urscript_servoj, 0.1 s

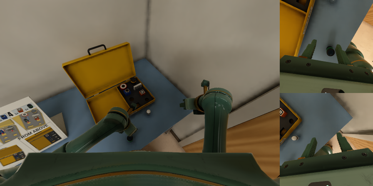R joints -3 2 1 135 50 -131 47, 364 -252 185, 41 0 -91, 1 -100 1, 59. L joints 10 19 -52 122 54 -118 52, 279 50 100, 17 -17 -97, -72 -69 0, 57. Torso joints 431. Base. Head 0 56. Camera 109 0 676, 56 0 -83, 0 -100 0
servoj([-0.0550, 0.0317, 0.0225, 2.3555, 0.8732, -2.2929, 0.8281]) # right
rq_move(118) # right
servoj([0.1661, 0.3340, -0.9125, 2.1254, 0.9441, -2.0566, 0.9020]) # left
rq_move(123) # left
set_torso([0.431])
set_base([0.000, 0.000, 0.0000])
set_head([0.0008, 0.9757])

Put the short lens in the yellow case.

servoj([-0.0548, 0.0329, 0.0209, 2.3530, 0.8706, -2.2901, 0.8277]) # right
servoj([0.0842, 0.3237, -0.9216, 2.1848, 0.9672, -2.2049, 1.0138]) # left
set_base([0.000, 0.000, 0.0001])
